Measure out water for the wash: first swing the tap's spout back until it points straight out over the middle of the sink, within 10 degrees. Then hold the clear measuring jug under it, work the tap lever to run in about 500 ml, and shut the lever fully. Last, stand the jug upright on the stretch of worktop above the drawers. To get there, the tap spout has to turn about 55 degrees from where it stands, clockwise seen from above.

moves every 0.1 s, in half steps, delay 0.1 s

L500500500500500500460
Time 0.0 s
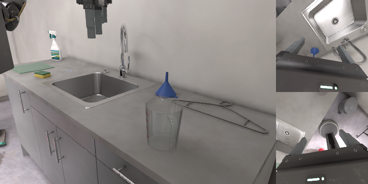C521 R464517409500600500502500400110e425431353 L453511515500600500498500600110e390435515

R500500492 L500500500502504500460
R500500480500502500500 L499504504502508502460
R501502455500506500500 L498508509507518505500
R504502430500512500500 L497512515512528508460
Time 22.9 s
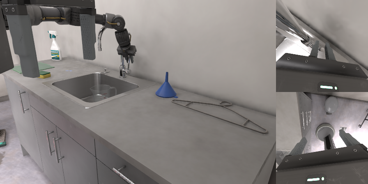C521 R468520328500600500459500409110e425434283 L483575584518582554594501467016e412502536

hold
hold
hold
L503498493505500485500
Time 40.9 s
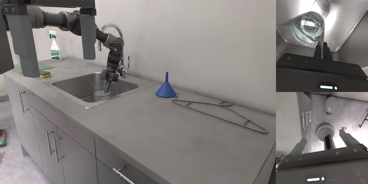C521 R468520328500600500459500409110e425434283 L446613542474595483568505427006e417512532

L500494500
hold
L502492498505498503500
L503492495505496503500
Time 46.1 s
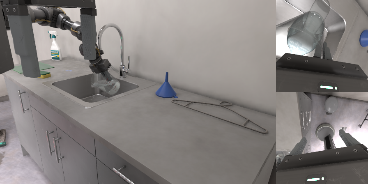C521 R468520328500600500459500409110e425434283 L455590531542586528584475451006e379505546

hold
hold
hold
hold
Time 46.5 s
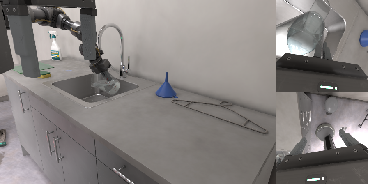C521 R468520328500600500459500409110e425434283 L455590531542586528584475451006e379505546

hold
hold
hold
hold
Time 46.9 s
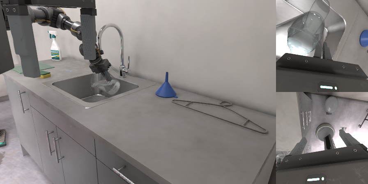C521 R468520328500600500459500409110e425434283 L455590531542586528584475451006e379505546

hold
hold
hold
hold
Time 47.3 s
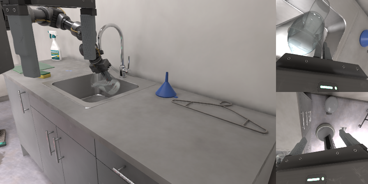C521 R468520328500600500459500409110e425434283 L455590531542586528584475451006e379505546

hold
hold
hold
hold
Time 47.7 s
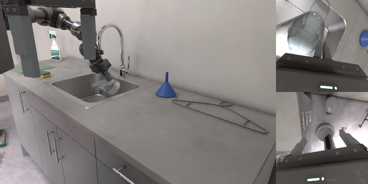C521 R468520328500600500459500409110e425434283 L455590531542586528584475451006e379505546

hold
hold
hold
hold
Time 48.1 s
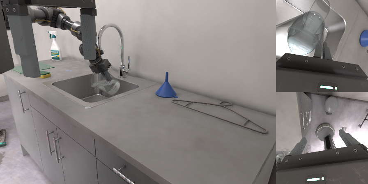C521 R468520328500600500459500409110e425434283 L455590531542586528584475451006e379505546

hold
hold
hold
hold
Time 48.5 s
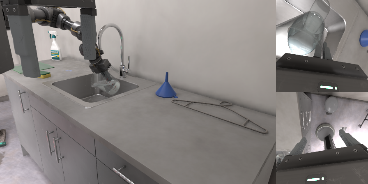C521 R468520328500600500459500409110e425434283 L455590531542586528584475451006e379505546

hold
hold
hold
hold
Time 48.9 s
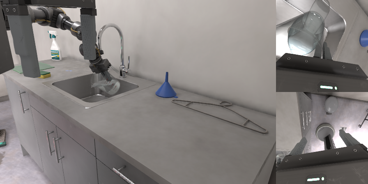C521 R468520328500600500459500409110e425434283 L455590531542586528584475451006e379505546

hold
hold
hold
hold
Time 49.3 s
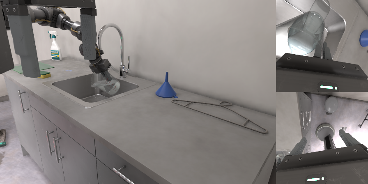C521 R468520328500600500459500409110e425434283 L455590531542586528584475451006e379505546

hold
hold
hold
hold
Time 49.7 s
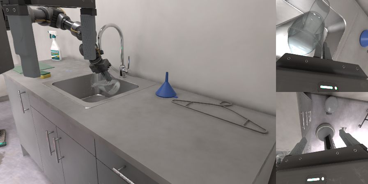C521 R468520328500600500459500409110e425434283 L455590531542586528584475451006e379505546

hold
hold
hold
hold
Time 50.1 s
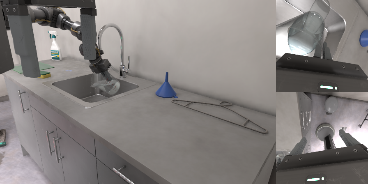C521 R468520328500600500459500409110e425434283 L455590531542586528584475451006e379505546

hold
hold
hold
hold
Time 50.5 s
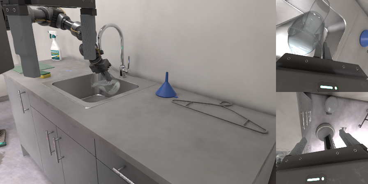C521 R468520328500600500459500409110e425434283 L455590531542586528584475451006e379505546

hold
hold
hold
hold
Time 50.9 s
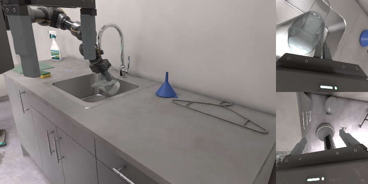C521 R468520328500600500459500409110e425434283 L455590531542586528584475451006e379505546

hold
hold
hold
hold
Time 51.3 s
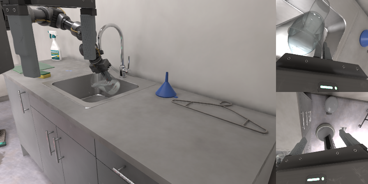C521 R468520328500600500459500409110e425434283 L455590531542586528584475451006e379505546

hold
hold
hold
hold
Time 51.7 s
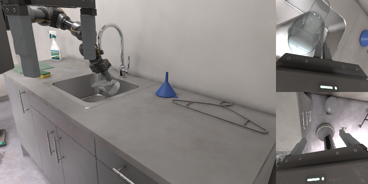C521 R468520328500600500459500409110e425434283 L455590531542586528584475451006e379505546

hold
hold
hold
hold
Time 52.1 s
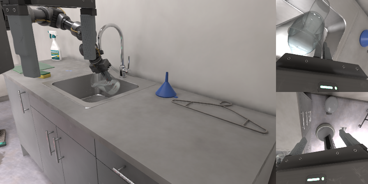C521 R468520328500600500459500409110e425434283 L455590531542586528584475451006e379505546

hold
hold
hold
hold
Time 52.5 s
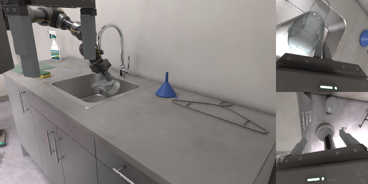C521 R468520328500600500459500409110e425434283 L455590531542586528584475451006e379505546

hold
hold
hold
hold
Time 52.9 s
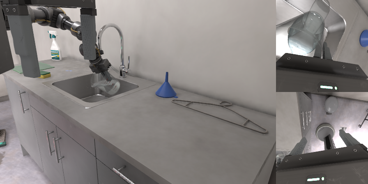C521 R468520328500600500459500409110e425434283 L455590531542586528584475451006e379505546

hold
L498492498506500499500
L498492498505500497500
L496490499507500495500
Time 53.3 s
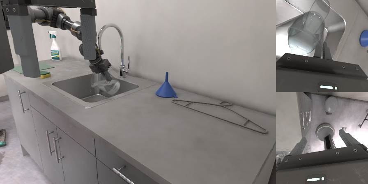C521 R468520328500600500459500409110e425434283 L455590531543586529583475451006e379505546

L496490499507500495500
L495488497509500494500
hold
hold
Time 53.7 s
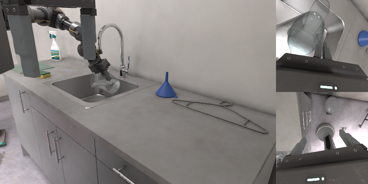C521 R468520328500600500459500409110e425434283 L455589531545584531583473450006e378505546

hold
L498494500
hold
hold
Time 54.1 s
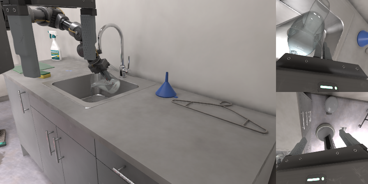C521 R468520328500600500459500409110e425434283 L455589531546583531582473450006e378505546

hold
hold
hold
hold
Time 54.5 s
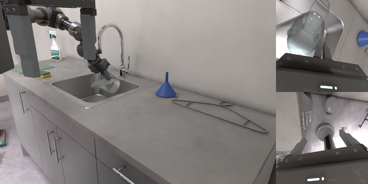C521 R468520328500600500459500409110e425434283 L454589531546583531582473450006e378505546

hold
hold
hold
hold
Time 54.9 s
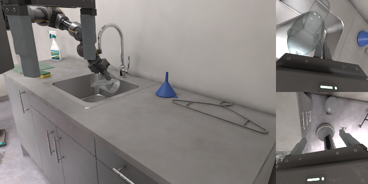C521 R468520328500600500459500409110e425434283 L454589531546583531582473450006e378505546

hold
hold
hold
hold
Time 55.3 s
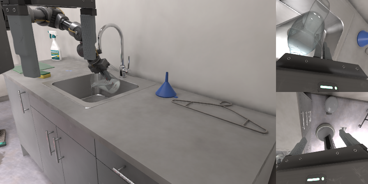C521 R468520328500600500459500409110e425434283 L454589531546583531582473450006e378505546

hold
hold
hold
hold
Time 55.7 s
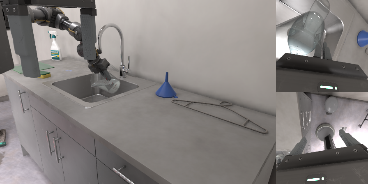C521 R468520328500600500459500409110e425434283 L454589531546583531582473450006e378505546

hold
hold
hold
hold
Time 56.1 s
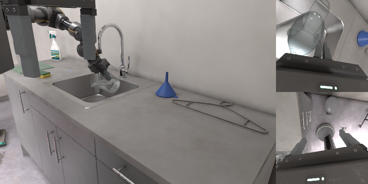C521 R468520328500600500459500409110e425434283 L454589531546583531582473450006e378505546

hold
hold
hold
hold
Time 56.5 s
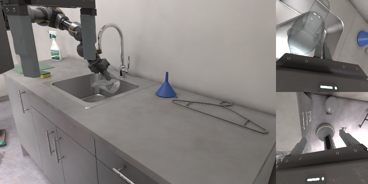C521 R468520328500600500459500409110e425434283 L454589531546583531582473450006e378505546

hold
hold
hold
hold
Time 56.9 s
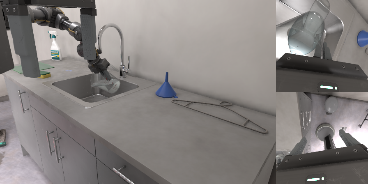C521 R468520328500600500459500409110e425434283 L454589531546583531582473450006e378505546

hold
hold
hold
hold
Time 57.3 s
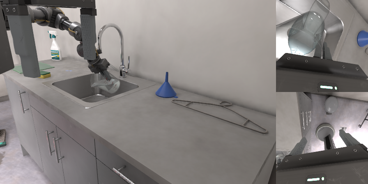C521 R468520328500600500459500409110e425434283 L454589531546583531582473450006e378505546

hold
hold
hold
hold
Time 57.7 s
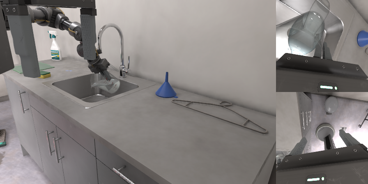C521 R468520328500600500459500409110e425434283 L454589531546583531582473450006e378505546

hold
hold
hold
hold
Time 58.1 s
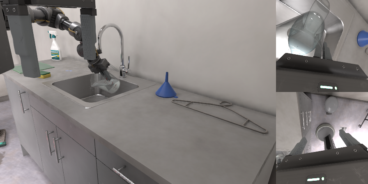C521 R468520328500600500459500409110e425434283 L454589531546583531582473450006e378505546

hold
hold
hold
hold
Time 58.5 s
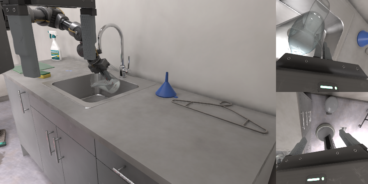C521 R468520328500600500459500409110e425434283 L454589531546583531582473450006e378505546

hold
hold
hold
hold
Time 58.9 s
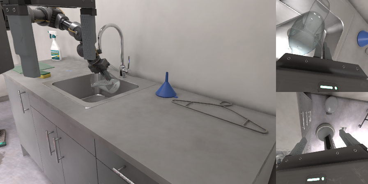C521 R468520328500600500459500409110e425434283 L454589531546583531582473450006e378505546

hold
hold
hold
hold
